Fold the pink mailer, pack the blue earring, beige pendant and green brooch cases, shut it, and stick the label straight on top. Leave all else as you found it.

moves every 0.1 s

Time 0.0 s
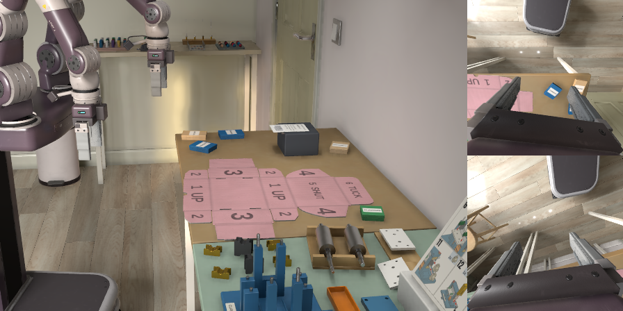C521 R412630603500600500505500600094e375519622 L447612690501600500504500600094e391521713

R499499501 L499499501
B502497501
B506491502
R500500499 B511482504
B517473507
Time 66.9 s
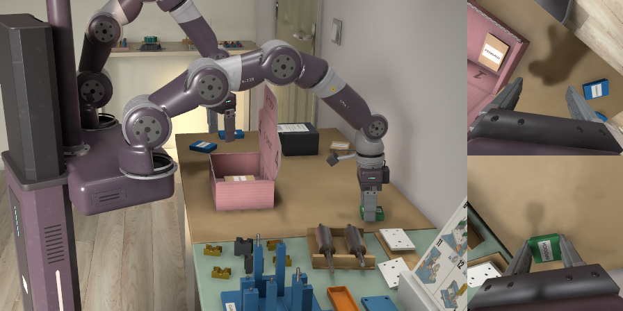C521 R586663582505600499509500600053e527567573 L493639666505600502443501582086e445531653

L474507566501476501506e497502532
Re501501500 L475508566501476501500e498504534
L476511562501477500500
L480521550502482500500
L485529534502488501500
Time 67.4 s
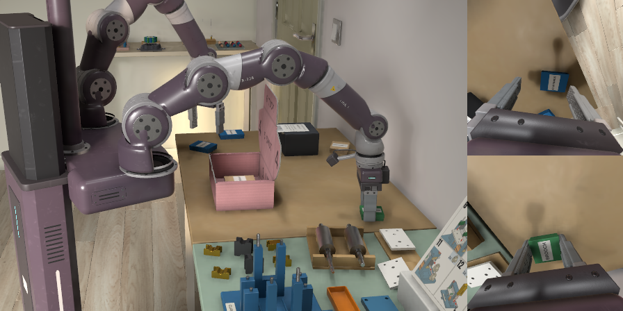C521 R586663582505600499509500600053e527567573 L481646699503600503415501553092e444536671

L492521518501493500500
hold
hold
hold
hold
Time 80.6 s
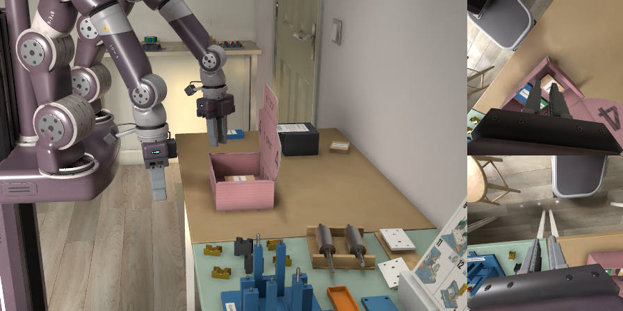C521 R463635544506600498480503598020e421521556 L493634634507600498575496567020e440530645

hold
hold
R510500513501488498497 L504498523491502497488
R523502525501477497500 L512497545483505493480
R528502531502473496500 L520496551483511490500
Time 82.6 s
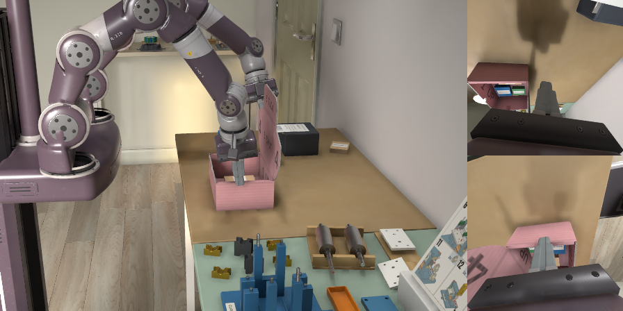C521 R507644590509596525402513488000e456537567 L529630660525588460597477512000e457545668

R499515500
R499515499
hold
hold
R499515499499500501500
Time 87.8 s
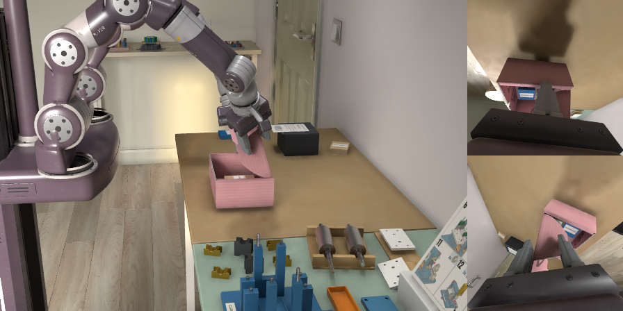C521 R515621593520585549424545453051e449533561 L508643644517589457598487512000e453543662

R486518501
R488518502499500503500
R490516501498500503500
R494511501
hold
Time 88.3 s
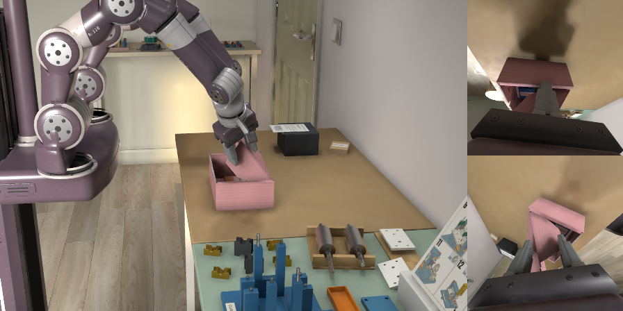C521 R509628593519585548423544453050e448533561 L508643643517589457598487512000e453543661

hold
R502504502
R501504502499500502500
R494506501496499503500
R487509500493499504500 L501518499
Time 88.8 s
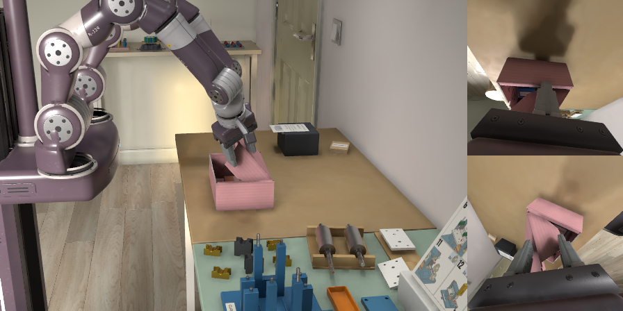C521 R507629592517587546423541451051e447533562 L508643643517588457598487512000e453543662

R488509500493499505500 L501511501502500501500
R493508500494499505500 L501505503504500501500
R496507500495498504500 L501503505509499501500
R497505500496499503500 L501505506513498501500
R496505500497500503500 L500506503512499501500
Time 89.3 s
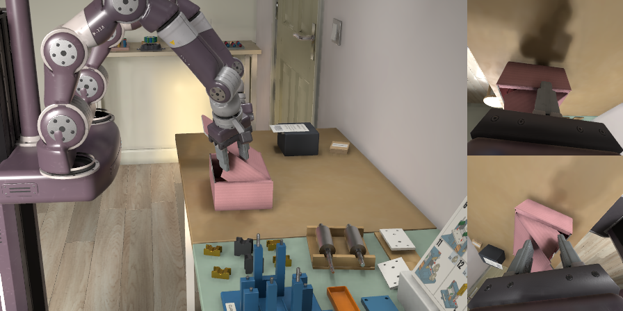C521 R503632592511592537422531446050e447533564 L509644645515593467599488512000e453541659

R494507499497499504500 L499507500510499500500
R492512498493499507500 L499510499506499500500
R491515498489501509500 L499514499
R493517499484501510500
R495517500481500511500
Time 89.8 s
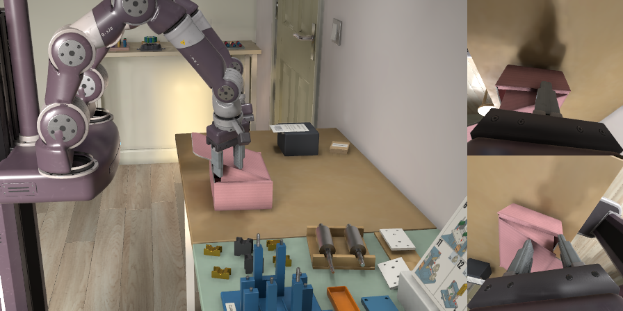C521 R499638591498598521419511443050e452535568 L509644646516595475598487512000e452541657

R498514501482501510500
R499511503484504507522
R497508512489511502500
R493504524495519498536
R487503537499522495500 L499514500
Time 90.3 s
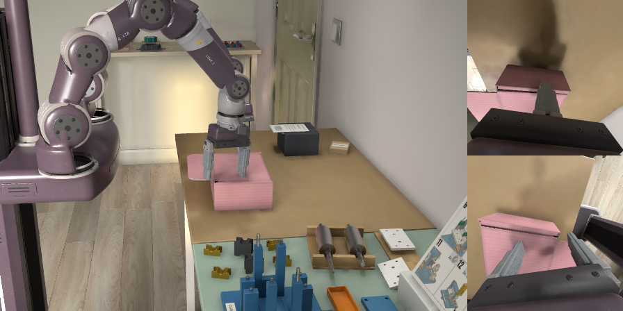C521 R496643596491600498410491457094e456539578 L509644645516595474598487512000e452541657

R485503546500522492500
R489505545502519487500
R495508539503514482500
R500508528504509480500
R502507519505504480500
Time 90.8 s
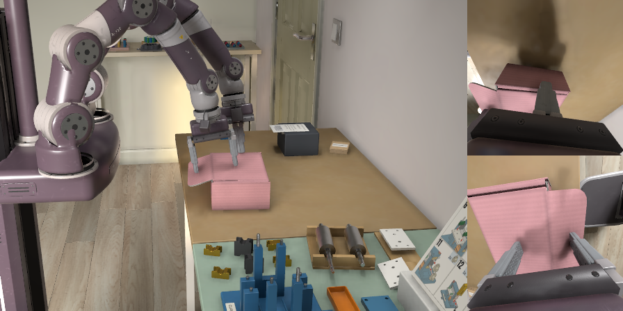C521 R491645616518598500402518487094e446538588 L509644646516595474598486512000e453541657

R501507511505502485500
R496505505504501491500
R484503500
R475502497e485496495
R482501497e491496497
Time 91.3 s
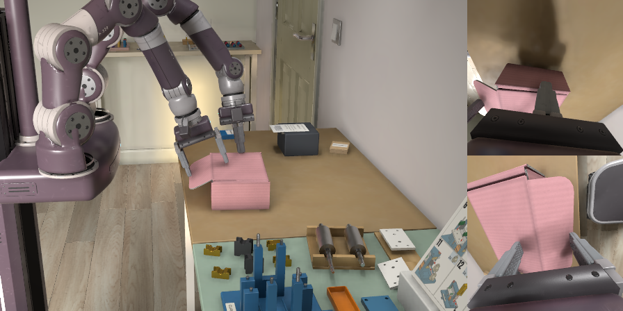C521 R485647618533594504406533489094e438537587 L509644646516595474598486512000e453541657

R495501498500500501500
hold
hold
R505499502500503500500
R508497505500506500500
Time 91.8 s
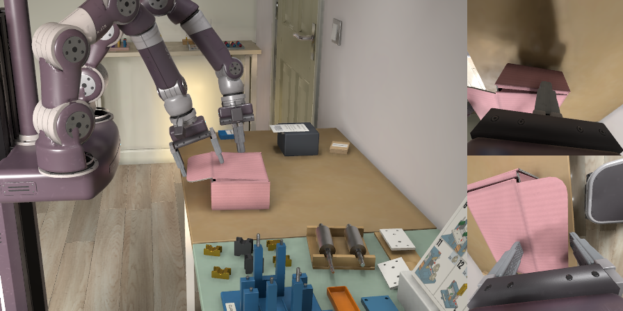C521 R483646618533594503406533491094e437537587 L509644646516595474598486512000e453540657

R508492505
R507487503
R508484501500501499500
R512483501500501497500
R517486502501500494500
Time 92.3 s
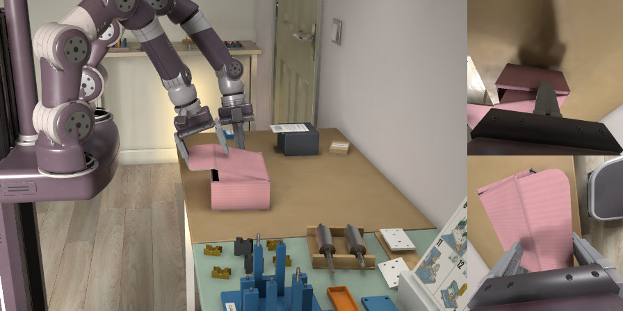C521 R487639620534594501406535494094e436534586 L509644646516595474598486512000e453540657

R522491502501500493500
R526496503501500497500
R528500503500500502500
R528503503500500504500
R525508503500501505500
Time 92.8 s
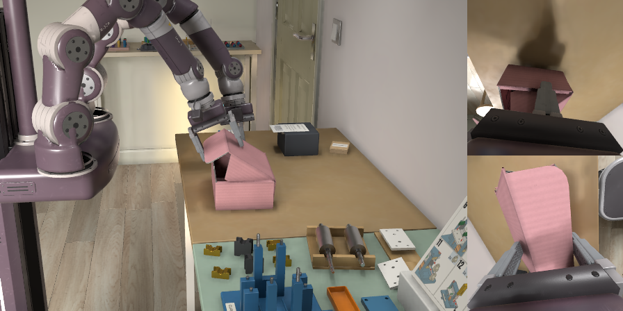C521 R496636620537593502408537494094e441534586 L509644646517595475598485512000e453541657

R510502502
R492493501501501502500
R482481501
R479472500501501500496
R482467499
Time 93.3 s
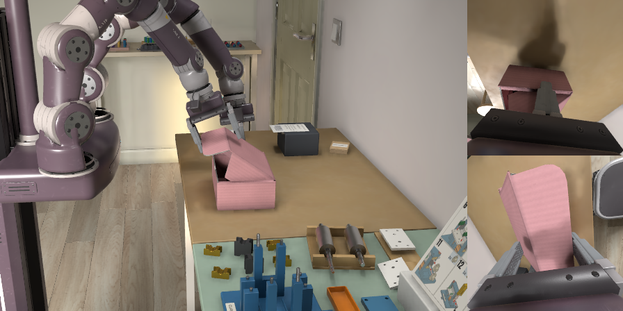C521 R493629620535593502407535494092e436530583 L509644646517595474598486512000e453540657

R487466499500500499492
R500476500
R511488500
R511496500
hold
